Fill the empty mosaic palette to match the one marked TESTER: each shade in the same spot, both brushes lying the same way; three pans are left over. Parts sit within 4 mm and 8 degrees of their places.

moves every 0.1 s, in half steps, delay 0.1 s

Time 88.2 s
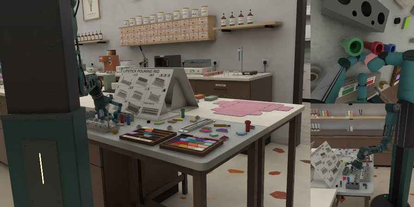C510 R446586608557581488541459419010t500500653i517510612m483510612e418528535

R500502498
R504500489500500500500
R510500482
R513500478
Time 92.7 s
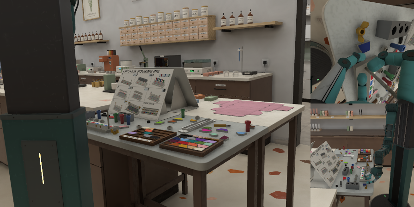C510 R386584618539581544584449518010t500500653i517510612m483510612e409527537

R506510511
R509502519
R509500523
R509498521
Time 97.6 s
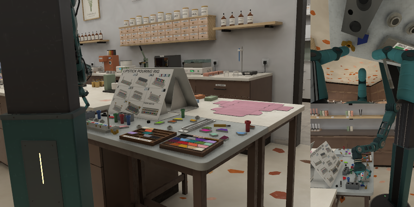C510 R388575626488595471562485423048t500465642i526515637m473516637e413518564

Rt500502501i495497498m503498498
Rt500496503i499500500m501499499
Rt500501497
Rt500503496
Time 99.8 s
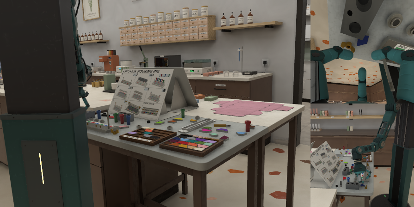C510 R388577626488595471562485423042t500471637i525515636m475515637e413518563

R500504500
R500524500
R500544500
R502542500
R500530500
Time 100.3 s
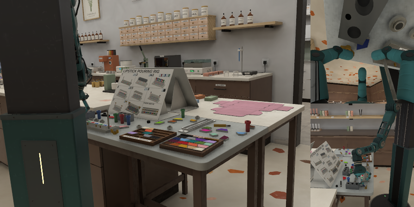C510 R388582626488595471563484424042t500471637i525515636m475515637e413517564

R500514498
R500504498
hold
hold
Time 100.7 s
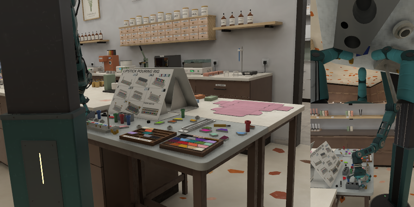C510 R388585626488595471562485423042t500471637i525515636m475515637e413517564

R500506500
R500512500
R500514500
R500512500t500503500i498499500m503498500
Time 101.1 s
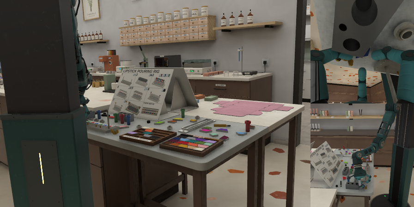C510 R388587626488595471563485423042t500471637i525515636m475515637e413517564

Rt500505500i496498500m505497500
Rt500505500
Rt500504500i496498500m505497500
Rt500503500i496498500m504498500
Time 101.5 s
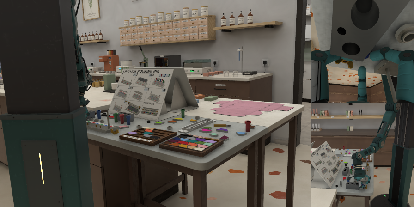C510 R388588626488595471563485423032t500476637i522513636m479512637e413517565

Rt500503500i496498500
Rt500500498i497498498m502499498
R500502500t500502497i494497496m504498496
R500498500t500505496i492495494m506496495
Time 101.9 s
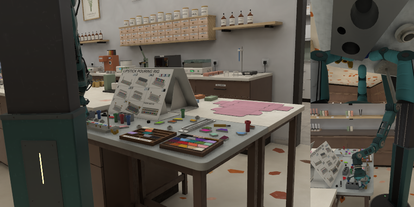C510 R388588626488595471562485423028t500476636i521512636m484510635e413517565

R500480500t500505497i493496496
R500456500t500507497i492495496m504498499
R502428500
R508408497500502500500
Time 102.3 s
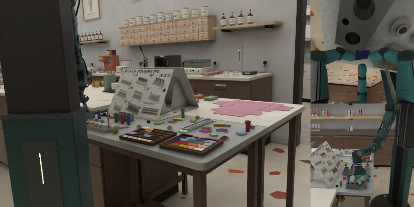C510 R388579626488595472563485423024t500476637i520512636m489506632e413518563

R530402487498512500500
R557412475498520500500
R585440461498530500500
R602468452498536500500
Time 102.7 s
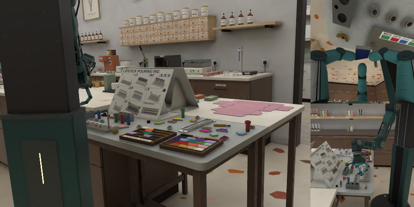C510 R396562623485595474554486417023t500476637i520512637m489506632e415520560

R609488447498540500500
R609498445498540498500
R607500444498540498500
R605502442498540500500
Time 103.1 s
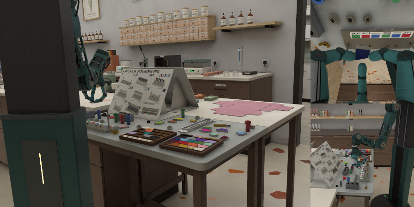C510 R419560611478595479527485405023t500476637i520512637m489506632e423525548

R604502440498540500500
R602502436498540498500
R599502433498540498500
R597502431498540498500
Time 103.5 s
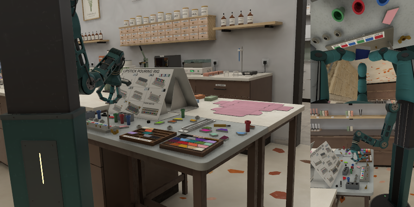C510 R444560596471595487494485401023t500476637i520512637m489506632e426528535

R594502427498540498500
R589502422500540498500
R587502418500540498500
R585502417498538498500
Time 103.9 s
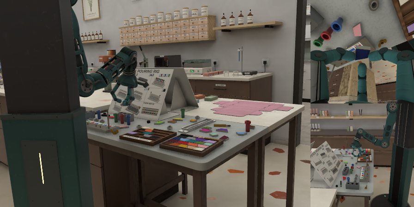C510 R463560580469595497465485408023t500476637i520512637m489506632e427528528

R582500415498538498500
R580500411498540500500i492494495
R579502407498540500500
R577506406498540498500i492494495
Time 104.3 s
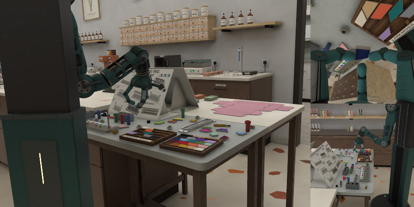C510 R480560561469595506439485422023t500476637i520512637m489506632e430528525

R575524404498540498500i492494495
R573548404498538498500i492494495
R564576412498534498500i492494495
R552590428498530498500i493494495
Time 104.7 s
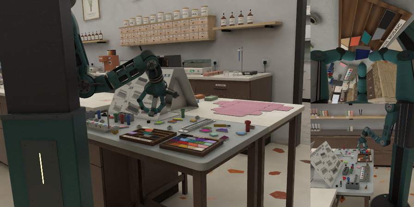C510 R494567544471595513422484440023t500476637i520512637m489506632e433528522

R532580455498518498500i493494495
R515560478498508498500i493494495
R505534491i493494495
R502512498i493494495
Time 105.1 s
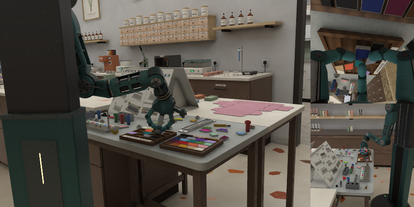C510 R499582536472595516415484450023t500476637i520512636m489506632e434528520

Ri493494495
Ri493494495
Ri493494495
R498504502i493494495
R498508502i493494495
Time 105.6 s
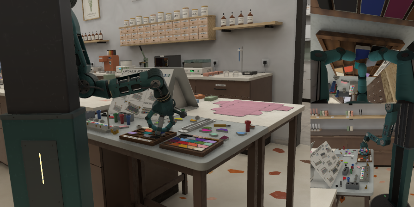C510 R500582535473595515415484450023t500476637i520512636m489506632e434528520

R498508500i493493495
R500508500i493493495
R502506500i493493495
Rt500505497i495495497
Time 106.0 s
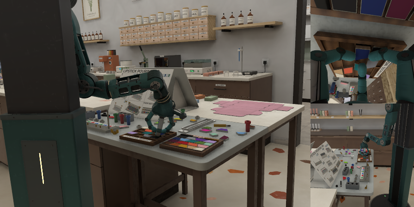C510 R499584536473595515415484450023t500476637i520512636m489506632e434528520

R502502498t500502499i498498499
Rt500499500i501500500
Ri502501500m499501500
Rt500498500m498501500
Rt500497500i503502501m497502500
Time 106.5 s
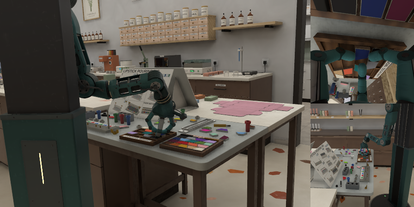C510 R500584535473595515415484450024t500475637i520512636m489506632e434528520

Rt500496500i505503501m496502500
Ri506503501
Ri506504502
hold
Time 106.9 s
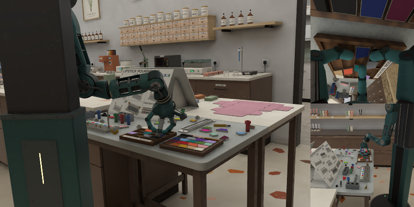C510 R500584535473595515415484450031t500471637i523513635m485508632e434528520

Ri505503502
R500502500
hold
Ri504502502
Ri503502503
hold
hold
R500502500
R500500500
R500500500502500500500
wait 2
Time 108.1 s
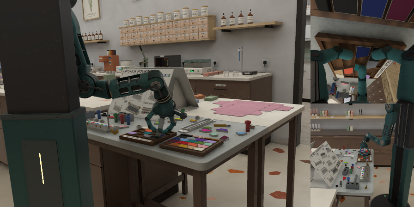C510 R500584536473595515415484450035t500470637i526515637m485509632e434528520

R495484507498492500500i502501502
R487468518496482499500t500499500i504502502m495503502
R474468542493462493500i500500499m492505503
R459480563488440488500t500500499i497499498m492505503
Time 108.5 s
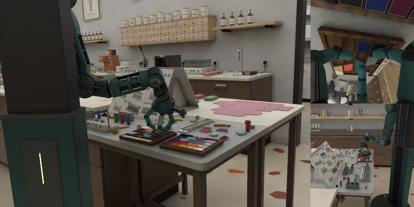C510 R499580537473596512418484445037t500470637i528516639m484509633e434528521

R447490579485426484500
R442496585487418482500
R440498588491416481500m498501501
R440500586495416479500
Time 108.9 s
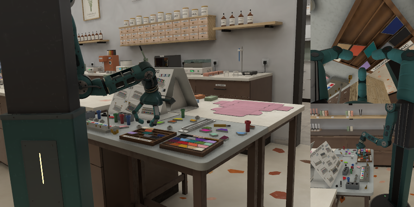C510 R487578555487598488462484409042t500470636i526515637m476514635e425529524

R440502584499416478500
R442500583503416477500
R442500583505416479500
R442502583509418478500
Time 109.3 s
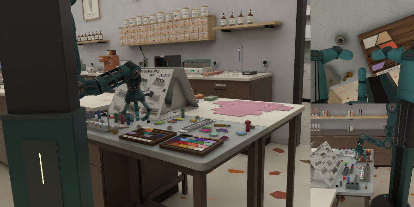C510 R475577573513598486521484404042t500470636i526515637m475514636e420529523

R445514577511422482500
R453524566512432486500
R470536543511454490500
R485540524508474497500
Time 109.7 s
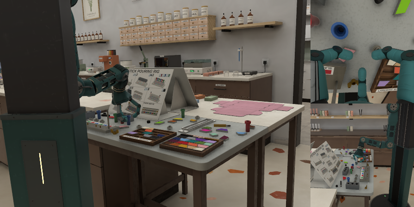C510 R464581589529595505566484427042t500470636i526515637m475514636e418529521

R493526509
R498508502502498500500
R500502500
hold
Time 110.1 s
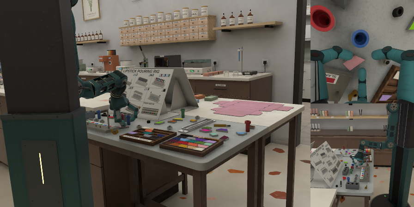C510 R463586591530595509571484431042t500470636i526515637m475514636e418529521

hold
R502506500
R502512500
R500512500
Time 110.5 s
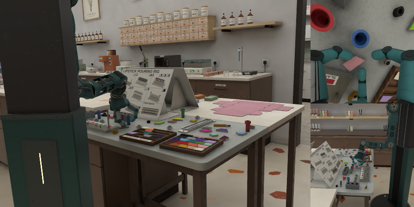C510 R463586591530595509571484431042t500470636i526515637m475514636e418529521

R500510500t500503500i497498499m502499500
R500506500t500505500i495497499m504498500
Rt500505500i496497500
Rt500504500i496498500m504498500
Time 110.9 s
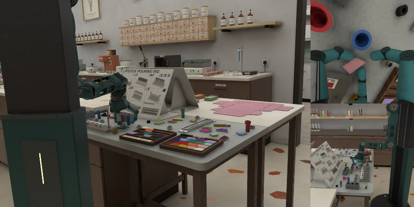C510 R463588591530595509571485431036t500474636i522513636m477513636e418529521

Ri496498500m504498500
Rt500503500i496498500m504498500
Rt500499499i499499499m502499499
R500502500t500502498i497498498m505497497
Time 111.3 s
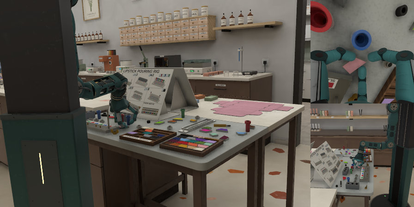C510 R463588591530595509571485431029t500476637i518510636m480512637e418529521

Rt500504497i495497496m507496495
Rm507496495
R500498500t500507497i495497497m509495495
R505480493500506500500i497498499
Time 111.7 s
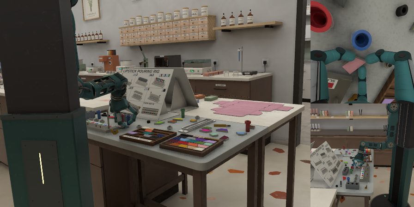C510 R463588591530595509571485431025t500475636i513508632m480511636e418529521

R513462480500516500500
R530458455500536500500
R548464430500558500500
R562478412500574500500
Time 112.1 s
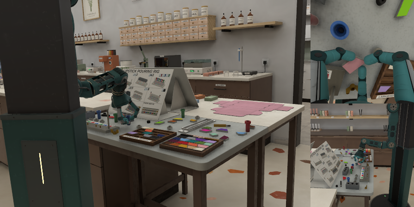C510 R469580581531595502551485415024t500475637i511506632m480511636e415529518

R568492403498580500500
R569502405498580500500
R562504416500572498500
R542512441500550498500
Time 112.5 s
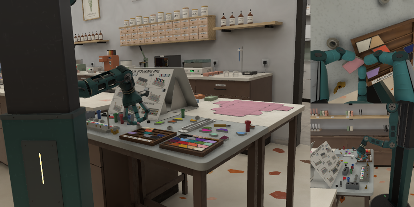C510 R482579563526595486503485401024t500475637i511506632m480511636e412529517

R523518466498528498500
R512514486498512498500
hold
hold
